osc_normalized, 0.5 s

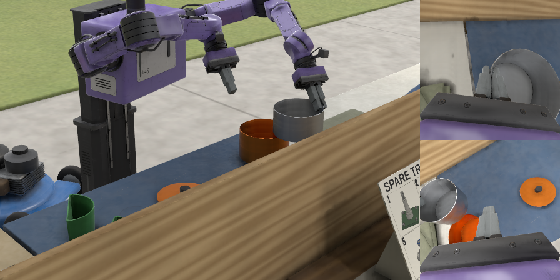R 446 -43 255, 62 -33 -71, -53 -85 -7, 0. L 663 114 198, 59 -39 -71, -52 -85 3, 7. Base. Camera 1401 -1578 902, -51 76 -41, 83 56 0

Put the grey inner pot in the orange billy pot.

[0.000, 0.000, 0.000, 0.000, 0.000, 0.000, 1.00, -0.570, 0.108, -0.061, 0.000, 0.000, 0.000, 1.00, 0.000, 0.000, 0.000]
